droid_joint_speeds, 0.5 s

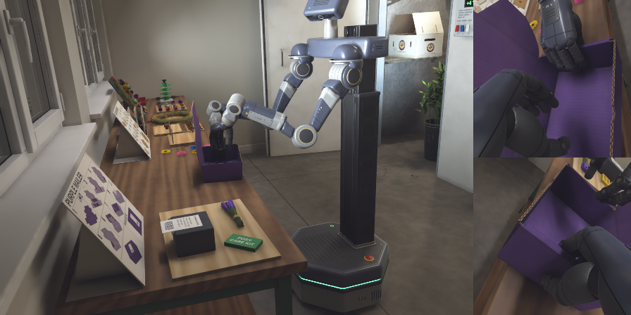R joints 16 38 -13 66 49 -96 -77, 535 -145 786, 1 7 -100, 16 98 7, 3, tips 16 44 122, 21 62 125, 4 62 125, -12 62 120, -27 63 108. L joints 7 46 -29 74 49 -85 -39, 556 13 867, 1 -4 -100, -38 92 -4, 42, tips 15 -17 124, 21 -73 125, 4 -74 125, -13 -75 121, -28 -77 109. Torso joints 528. Base. Camera 932 1650 1346, -24 -92 -30, -96 27 -7

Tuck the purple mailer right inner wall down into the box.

[-0.26, 0.16, -0.05, -0.25, 0.03, 0.16, 0.03, 1.00, 0.000, 0.002, 0.000, -0.001, -0.003, -0.003, 0.000, 0.000, 0.000, -0.001, -0.002, -0.001, 0.000, 0.001, 0.002, 0.15, -0.36, 0.01, 0.59, -0.35, 0.03, 0.45, 0.58, 0.000, -0.002, 0.000, 0.001, -0.002, 0.000, 0.000, -0.002, 0.000, 0.000, 0.000, 0.000, 0.000, 0.000, 0.000, 0.000, 0.000, 0.000, 0.000]
